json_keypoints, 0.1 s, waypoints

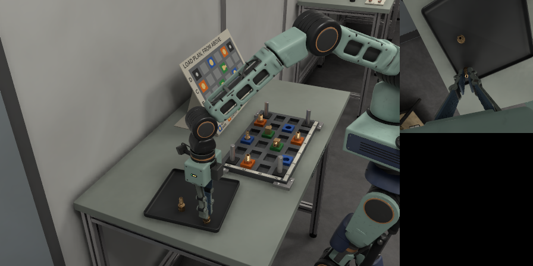R 294 561 50, 0 -1 -100, 21 -98 1, 10. Base. Camera -336 1234 871, 59 -62 -53, -74 -67 -4
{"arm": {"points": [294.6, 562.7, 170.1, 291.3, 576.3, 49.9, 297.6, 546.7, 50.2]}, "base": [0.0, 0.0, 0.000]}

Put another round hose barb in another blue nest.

{"arm": {"points": [294.5, 557.7, 182.5, 292.0, 566.2, 62.4, 296.4, 546.3, 62.6]}, "base": [-0.3, 0.4, 0.000]}
